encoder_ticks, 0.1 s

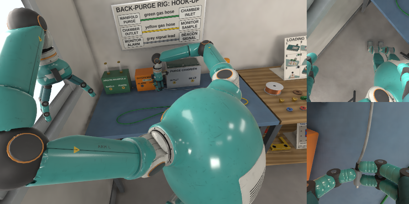R joints 98 67 -83 93 99 -76 -119, 529 -239 63, 3 6 -100, -96 26 -1, 4, tips 0 -11 129, 12 9 129, -12 10 130. L joints 29 135 23 98 -37 112 -58, 280 339 426, 0 0 -100, 0 -100 0, 126, tips 0 75 145, 12 -74 147, -12 -74 147. Torso joints 457. Base. Camera -218 387 723, 62 -48 -62, -67 -74 -10
3158,2813,1100,3105,3170,1182,694,4,0,-11,129,12,9,129,-12,10,130,2375,3580,2311,3163,1631,3323,1389,126,0,75,145,12,-74,147,-12,-74,147,457,0,0,2048

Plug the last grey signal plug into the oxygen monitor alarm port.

3158,2808,1099,3098,3171,1180,707,0,0,5,116,12,-5,121,-12,-6,121,2375,3580,2311,3163,1631,3323,1389,126,0,75,145,12,-74,147,-12,-74,147,457,0,0,2048
